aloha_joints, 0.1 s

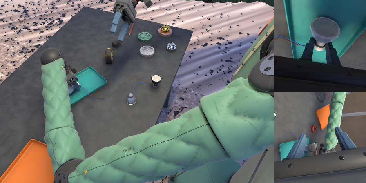R joints 54 38 -57 121 -85 61 -118, 612 49 330, -12 81 -57, -5 57 82, 70. L joints 45 34 -54 88 -112 87 115, 805 158 32, -7 -27 -96, 96 -28 0, 27. Torso joints 765. Camera 195 592 816, 33 -55 -77, -85 -52 0
[0.788, 0.593, -0.945, 1.541, -1.950, 1.517, 2.004, 0.25, 0.937, 0.671, -0.990, 2.120, -1.482, 1.068, -2.055, 0.63, 0.765]

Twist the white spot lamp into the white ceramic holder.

[0.786, 0.592, -0.946, 1.539, -1.952, 1.515, 2.002, 0.00, 0.937, 0.671, -0.990, 2.120, -1.482, 1.068, -2.055, 0.63, 0.765]
